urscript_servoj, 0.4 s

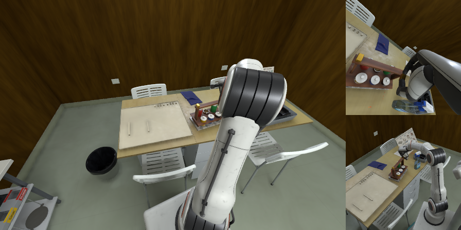R joints 47 17 98 6 27 -42, 546 -477 252, -3 -21 -98, 90 -43 7, 9, tips 25 44 155, 25 86 157, 9 64 90, -14 60 80, -31 60 72. Torso joints 473. Base. Head -24 43. Camera 17 121 794, 66 -29 -69, -40 -91 0
servoj([0.8156, 0.2934, 1.7114, 0.1060, 0.4798, -0.7291])
rq_move(237)
set_thumb([0.025, 0.044, 0.155])
set_index([0.025, 0.086, 0.157])
set_middle([0.009, 0.064, 0.090])
set_ring([-0.014, 0.060, 0.080])
set_little([-0.031, 0.060, 0.072])
set_torso([0.473])
set_base([0.000, 0.000, 0.0000])
set_head([-0.4166, 0.7588])

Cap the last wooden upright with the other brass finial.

servoj([0.9024, 0.4044, 1.5994, 0.6599, 0.5470, -1.5343])
rq_move(255)
set_thumb([0.027, 0.063, 0.145])
set_index([0.029, 0.066, 0.146])
set_middle([0.009, 0.063, 0.090])
set_ring([-0.015, 0.061, 0.079])
set_little([-0.031, 0.059, 0.072])
set_head([-0.4182, 0.7586])
